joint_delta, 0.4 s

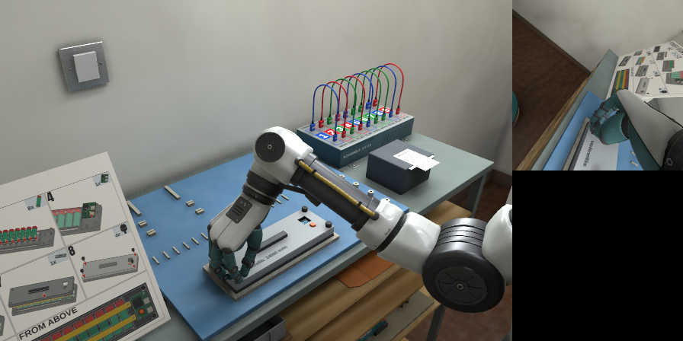R joints 31 -2 84 33 -98 -60, 531 -118 62, 0 0 -100, 34 94 0, 2, tips 16 38 124, 21 52 125, 4 58 125, -13 50 122, -28 52 109. Torso joints 430. Base. Camera 220 334 595, 45 -73 -51, -86 -51 -1

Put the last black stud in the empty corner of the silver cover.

R505499519501480514498t499505499i500499499m500495498r500501500l500500500 B500500500
